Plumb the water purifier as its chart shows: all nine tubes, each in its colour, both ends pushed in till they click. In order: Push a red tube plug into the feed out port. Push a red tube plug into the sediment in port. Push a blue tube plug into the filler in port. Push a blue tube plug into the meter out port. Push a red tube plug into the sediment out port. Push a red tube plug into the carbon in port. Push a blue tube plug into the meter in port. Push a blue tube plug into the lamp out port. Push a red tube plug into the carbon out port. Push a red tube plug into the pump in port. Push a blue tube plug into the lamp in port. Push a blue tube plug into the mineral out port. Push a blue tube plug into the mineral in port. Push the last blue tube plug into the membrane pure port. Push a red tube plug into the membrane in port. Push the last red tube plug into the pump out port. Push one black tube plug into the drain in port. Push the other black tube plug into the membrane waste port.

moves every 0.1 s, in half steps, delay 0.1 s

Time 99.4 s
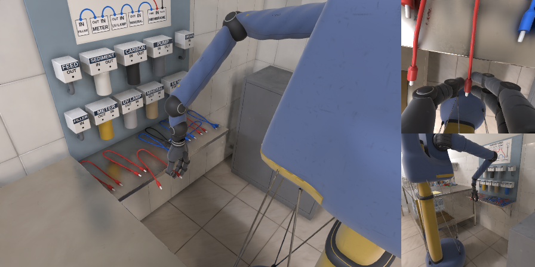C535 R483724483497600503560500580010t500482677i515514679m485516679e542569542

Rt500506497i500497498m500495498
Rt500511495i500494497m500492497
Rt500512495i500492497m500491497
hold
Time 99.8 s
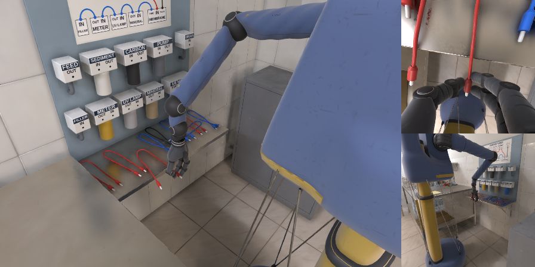C535 R483724483497600503560500580009t500483677i515513678m485515678e542569542

Ri500492497
hold
hold
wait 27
R500484493500508500500
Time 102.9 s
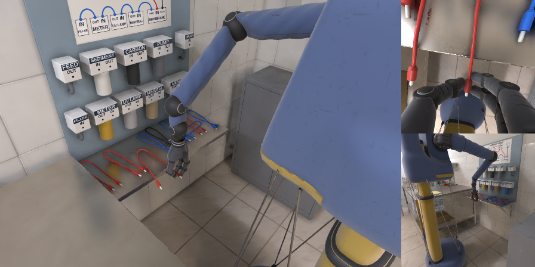C535 R483724483497600503560500580008t500484676i515513678m485515678e542569542

R500468486498516499500t500515494i500489495m500489495
R501442477498528499500i500488495m500488495
R502420468498540499500t500515493
R496398459497552501500
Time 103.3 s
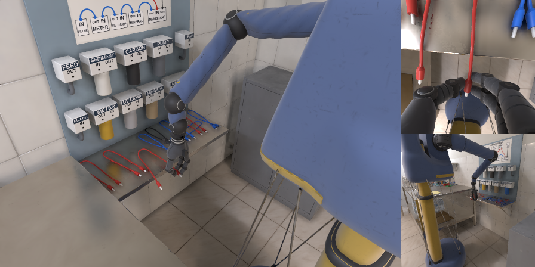C535 R483716480497600502572500570007t500484676i515512678m485515678e543565544

R494388455496560499500
R484382456494564498500e493460503
R473382455494568498500e487456498
R460384456492570497500
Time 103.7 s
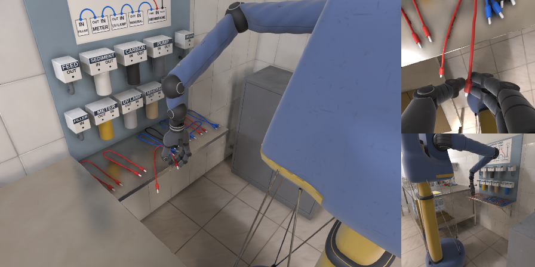C535 R481693471497600500594503533007t500485676i515513678m485515678e543557546

R453388456491570499500
R448386460491570499500
R449388458489572498500
R447388457489572498500
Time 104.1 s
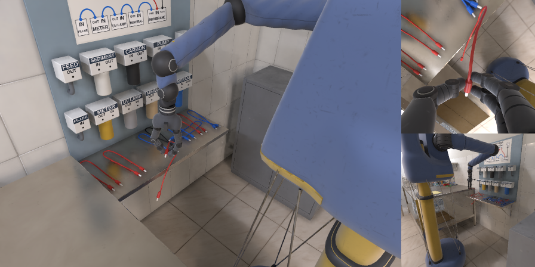C535 R471670463496600495598503483007t500485676i515513678m485515678e540550544

R447390457489572498500
R445386456490572500500e476462482
R449390458490570500500e476458482
R447388457490570500500
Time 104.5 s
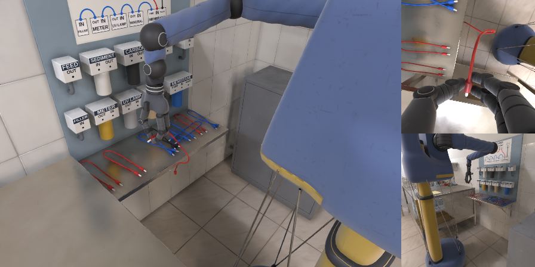C535 R460647454493599490577499436007t500485676i515513678m485515678e536542541

R448392460489570498500
R440398471490570500500e478424478
R434414487489566502500e486386478
R422432515488562504500e497384483
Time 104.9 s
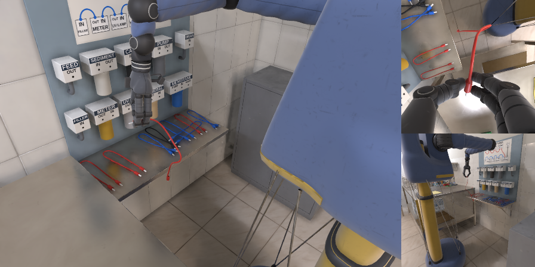C535 R448625448487598488536493407007t500485676i515513678m485515678e531526536

R413448536487560505500e503434492
R405460559487556505500e507488504
R401472568486554507500e504518508
R398476573484554509500e501524506
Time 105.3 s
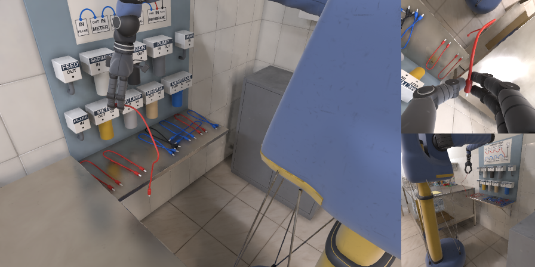C535 R432616454480597487499486401007t500485676i515513678m485515678e531518535

R400476570486554510500e496522499
R403476569487554508500
R407480563490550508500
R419484556490544508500
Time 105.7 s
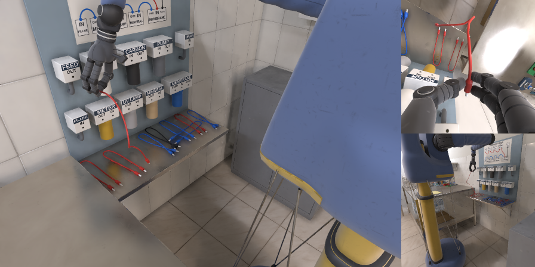C535 R411611470471595486463475411007t500485676i515512678m485515678e530521534

R434488547493536507500
R457494536496524507500
R475498519499514504500
R490500508501506503500
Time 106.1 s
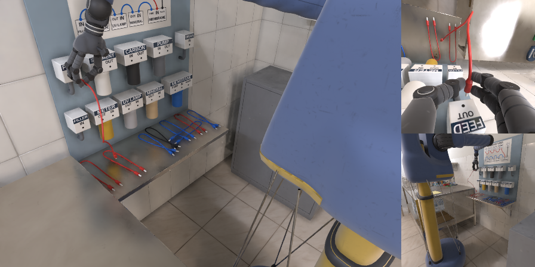C535 R396608480464593488442468425007t500485676i515512678m485515678e527524532

hold
R501498498
hold
hold
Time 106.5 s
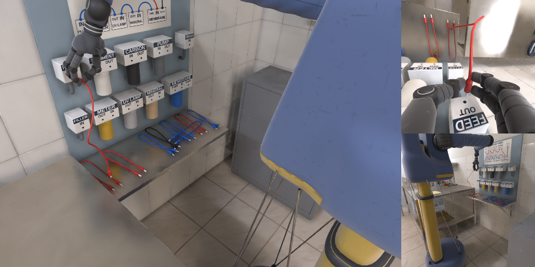C535 R395608482463592489440467427007t500485676i515512678m485515678e527525531

hold
hold
hold
hold
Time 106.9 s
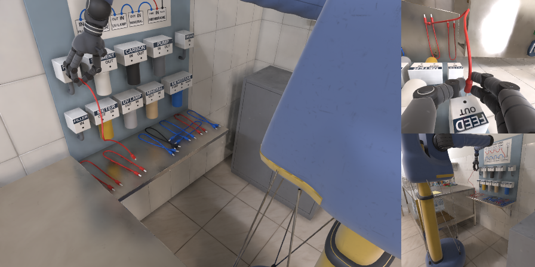C535 R395608482463592489440467427007t500485676i515512678m485515678e527525532

hold
hold
hold
hold
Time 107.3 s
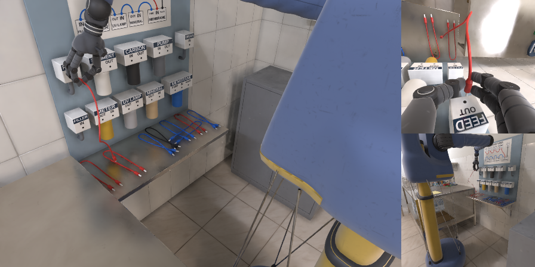C535 R395608482463592489440467427007t500485676i515512678m485515678e527525532

hold
hold
hold
hold
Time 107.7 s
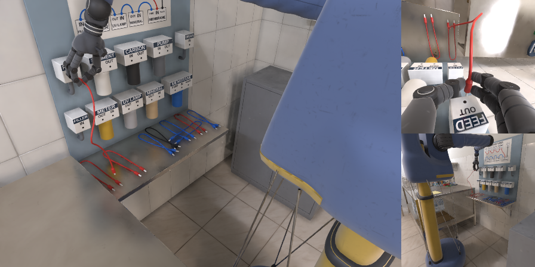C535 R395608482463592489440467427007t500485676i515512678m485515678e527525532

R496500502
R490502508502498501500
R485502512503498502500
R486502510502498504500
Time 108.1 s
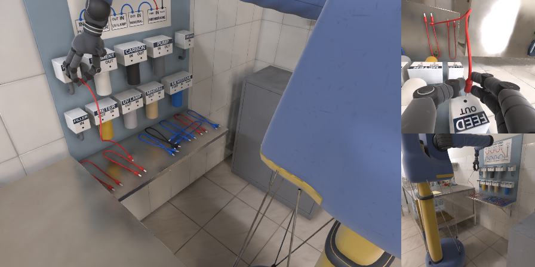C535 R393609483462592490441468426007t500485676i515512678m485515678e527525531

R490500508
R496498507e494496494
R495496504e494496494
R495498504
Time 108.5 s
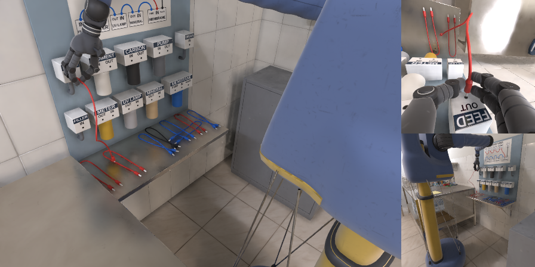C535 R391610485461592490442467425007t500485676i515512678m485515678e527525531

R492498504
R492500504
hold
hold
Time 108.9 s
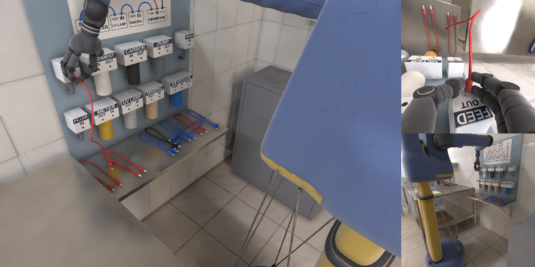C535 R390610487461592490442467425007t500485676i515513678m485515678e526525530

hold
hold
hold
hold
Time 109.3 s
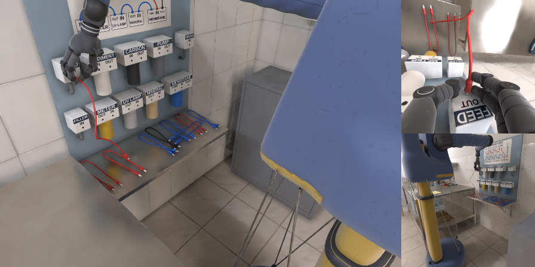C535 R390609487461592490442467425007t500485676i515512678m485515678e526525530

hold
R497498501
R496498502t500515494
R496498502t500509496i500494497m500492497
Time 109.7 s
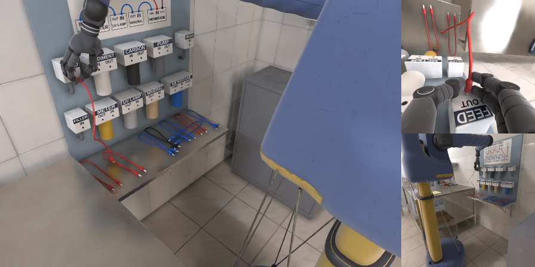C535 R389610487461592490442467425007t500485676i515513678m485515678e526525530

Rt500499499i500503499m500501499
Rt500493500i500509500m500506500
Rt500492500i500509500m500507500
Rt500492501i500508501
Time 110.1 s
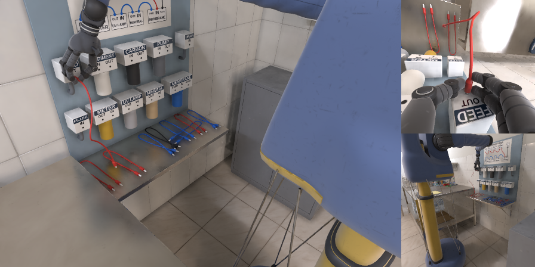C535 R389610487461592490442467425012t500482676i515516677m485517678e526525530

Rt500497501i500503501
Ri500501500m500501500
R503496495
R512500486503508507500i500499500
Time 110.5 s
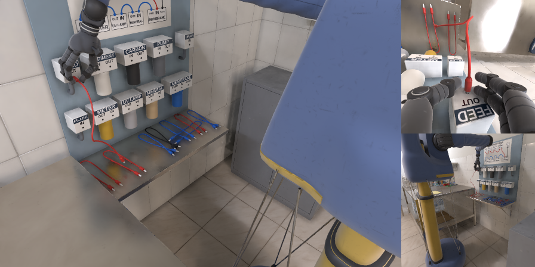C535 R389610488461592490442467425024t500476677i515523678m485523678e526525530

R517502478507516512500
R514500483505514511500
R507496490
hold
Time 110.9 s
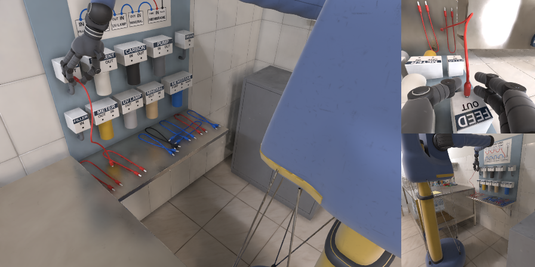C535 R391610485455589496438466429024t500476677i515522678m485523678e528526533

Rt500505500i500495500m500496500
Rt500506500i500494500
Rt500506500i500494500m500495500
Rt500506500i500494500m500495500
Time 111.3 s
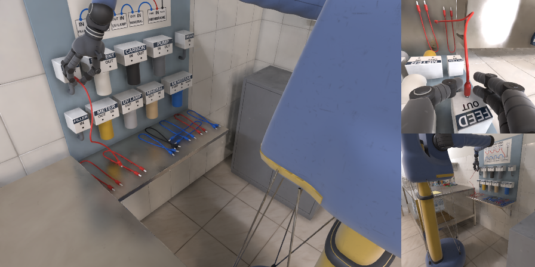C535 R391610485455589496438465429015t500481677i515518678m485520678e528526533

Rt500506500i500494500m500495500
Rt500501500i500494500m500495500
Ri500494500m500501500
Ri500493499m500501499
